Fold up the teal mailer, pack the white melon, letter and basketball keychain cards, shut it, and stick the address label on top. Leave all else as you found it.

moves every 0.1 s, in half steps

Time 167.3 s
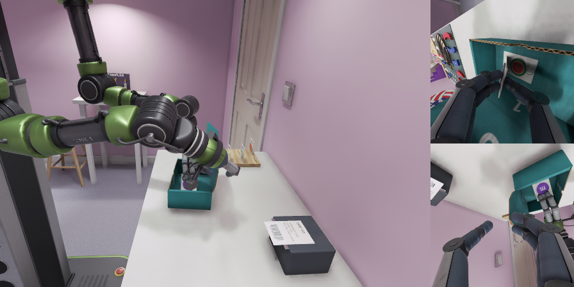C523 R504576385531570564410500543032t500475646i512524647m488524647e386547364 L483606426510575434508565576000t500508645i512492646m488491646e392546471

L493520508513498500500
L494522506513498500500t500501499i500498500m500498500
L496522507515498500500t500499499i500500499m500499500
L496520505516498501500t500505499i500495500m500494500
L496518505521498500500t500506500i500495500m500494500
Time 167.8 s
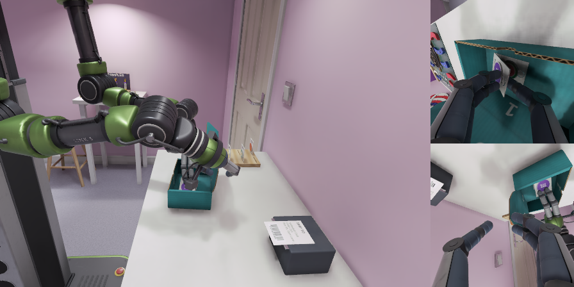C523 R504575385531570564410500543032t500475646i512524647m488524647e386547364 L482610427510580441507559580005t500511645i512490646m488489646e393546470

L496518505525496501500t500513500i500487500m500488500
L498516508525496500500t500509500i500491500m500493500
L498510520527496500500t500505500
L496502532525498500500i500499500
L493476536519498500500
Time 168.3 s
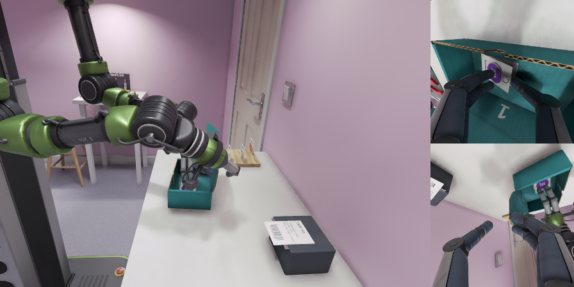C523 R504575385531570564410500543032t500475646i512524647m488524647e386547364 L482614430511589456505543590027t500522645i512478646m488479646e394546469

L488448532
L486426525
L485416521500500500500
L484414518497500501500
L483414526497504501500
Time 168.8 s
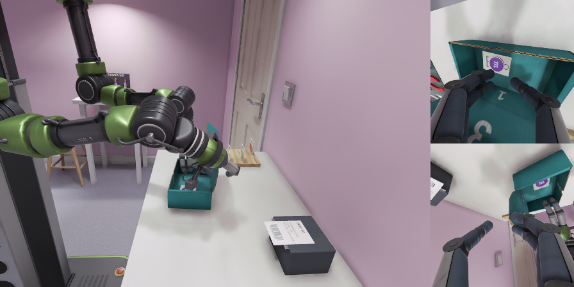C523 R504575385531570564410500543032t500475646i512524647m488524647e386547364 L480601436512591460504540592026t500522645i512479646m488479646e391546470

L483428562505516497500
L482442603512530495500
L486456638519542493500
L496462654523550493500t500501500i500499500
L514466655526552491500t500497500i500501500m500502500
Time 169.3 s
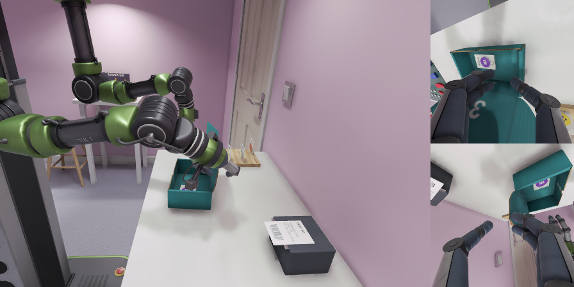C523 R504575385531570564410500543032t500475646i512524647m488524647e386547364 L478590455507593465524533591026t500522645i512479646m488479646e386547473

L534470653526552489500t500500501m500500501
L562474643526550489500t500497500m500502500
L587478632524550491500t500501500i500500501m500499500
L608482618524546491500
L624486606521544492500t500501500m500499500
